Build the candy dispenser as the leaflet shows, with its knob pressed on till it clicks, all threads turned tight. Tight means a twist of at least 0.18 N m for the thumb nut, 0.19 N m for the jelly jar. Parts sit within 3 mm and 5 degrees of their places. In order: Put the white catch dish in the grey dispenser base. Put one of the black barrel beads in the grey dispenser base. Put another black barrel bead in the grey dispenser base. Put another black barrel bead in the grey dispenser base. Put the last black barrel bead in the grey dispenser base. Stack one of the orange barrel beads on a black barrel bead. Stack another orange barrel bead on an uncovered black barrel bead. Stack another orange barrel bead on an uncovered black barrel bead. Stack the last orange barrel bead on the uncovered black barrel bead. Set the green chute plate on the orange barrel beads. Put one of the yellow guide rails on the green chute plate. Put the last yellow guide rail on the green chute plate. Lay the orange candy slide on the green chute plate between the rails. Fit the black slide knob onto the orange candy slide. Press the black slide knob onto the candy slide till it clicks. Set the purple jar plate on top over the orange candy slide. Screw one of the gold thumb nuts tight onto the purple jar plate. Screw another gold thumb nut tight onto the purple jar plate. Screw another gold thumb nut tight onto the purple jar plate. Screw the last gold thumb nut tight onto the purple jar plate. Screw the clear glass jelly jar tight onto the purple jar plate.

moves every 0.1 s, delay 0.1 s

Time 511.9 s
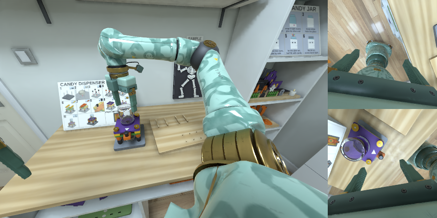C532 R462557349500600500584500446084e533510350 L429550265500600500552500585110e411495195 E440532

done
